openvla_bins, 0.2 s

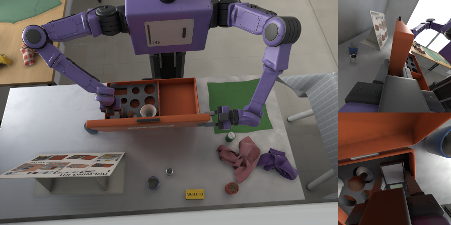R -277 5 1167, 0 40 92, -100 5 -2, 56. L 131 32 964, -98 8 17, -5 -98 16, 34. Base. Camera 1111, -1 -40 -92

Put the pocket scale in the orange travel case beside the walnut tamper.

128 128 129 128 128 128 192 128 128 128 128 128 128 91 128 128 128
